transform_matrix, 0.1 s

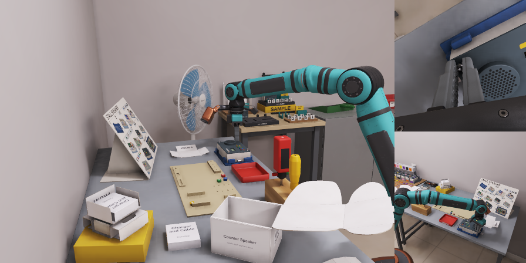R 434 -718 66, 0 0 -100, 32 95 0, 8. Camera 998 720 515, -24 -94 -26, -96 26 -4
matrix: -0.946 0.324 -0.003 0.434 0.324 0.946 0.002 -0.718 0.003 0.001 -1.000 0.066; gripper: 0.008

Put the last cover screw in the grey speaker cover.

matrix: -0.946 0.324 0.005 0.434 0.324 0.946 0.001 -0.719 -0.004 0.002 -1.000 0.064; gripper: 0.023
